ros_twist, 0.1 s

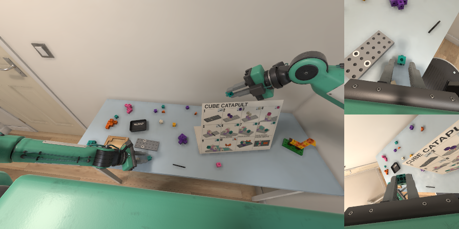R 543 -190 1156, 31 61 -73, -21 -70 -68, 19. L 361 184 823, 33 -61 -72, -89 -45 -3, 32. Base. Head 6 50. Camera 130 8 1482, 64 7 -77, 11 -99 0

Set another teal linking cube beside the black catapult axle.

right_twist: {linear: {x: -0.066, y: 0.245, z: -0.103}, angular: {x: -0.25, y: -0.61, z: 0.91}}
right_gripper: {position: 0.000}
left_twist: {linear: {x: 0.000, y: 0.000, z: 0.000}, angular: {x: 0.00, y: 0.00, z: 0.00}}
left_gripper: {position: 0.032}
cmd_vel: {linear: {x: 0.000, y: 0.000}, angular: {z: 0.00}}
head: {pan: 0.00, tilt: 0.00}
